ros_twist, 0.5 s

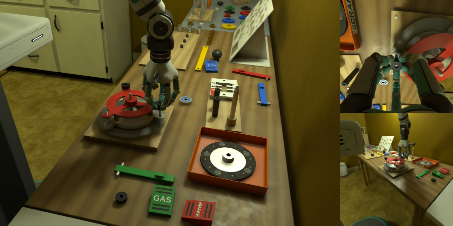R 555 152 103, 0 0 -100, -68 73 0, 27, tips 0 -21 147, 21 -6 148, 13 18 147, -13 18 147, -20 -6 147. Camera 787 -616 613, -21 80 -56, 96 27 2

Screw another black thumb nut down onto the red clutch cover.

twist: {linear: {x: 0.001, y: -0.001, z: -0.001}, angular: {x: 0.00, y: -0.01, z: -1.73}}
gripper: {position: 0.008}
thumb: {thumb_x: 0.000, thumb_y: 0.018, thumb_z: -0.011}
index: {index_x: -0.024, index_y: 0.009, index_z: -0.017}
middle: {middle_x: -0.016, middle_y: -0.020, middle_z: -0.015}
ring: {ring_x: 0.014, ring_y: -0.021, ring_z: -0.017}
little: {little_x: 0.024, little_y: 0.006, little_z: -0.017}
